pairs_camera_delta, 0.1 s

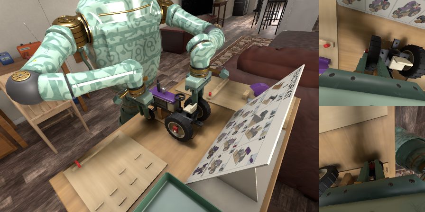R -63 32 683, 16 73 67, -76 -35 55, 17. L 153 -21 641, 9 78 61, -65 52 -56, 28. Base. Camera 498, -9 -78 -61

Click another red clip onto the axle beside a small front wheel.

R: position x=+1 y=+5 z=+4 rotation rx=-0.1 ry=+0.1 rz=-0.1 grip=-17 | L: position x=+0 y=+1 z=+0 rotation rx=-0.1 ry=+0.0 rz=+0.0 grip=-28 | base forward=+0 left=+0 turn_left=+0.0
